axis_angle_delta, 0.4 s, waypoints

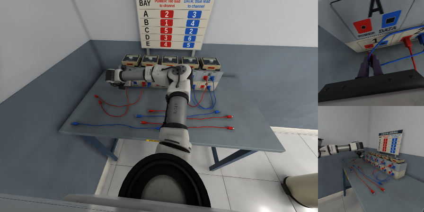R 842 290 46, 64 0 -77, 1 -100 0, 12. Base. Head 5 50. Camera 247 5 544, 64 6 -76, 9 -100 0

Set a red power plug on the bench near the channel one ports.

position: 0.0 0.3 -0.1; rotation: 0.48 0.61 0.63 0.2; gripper: 0.0
base: 0.0 0.0 -0.1
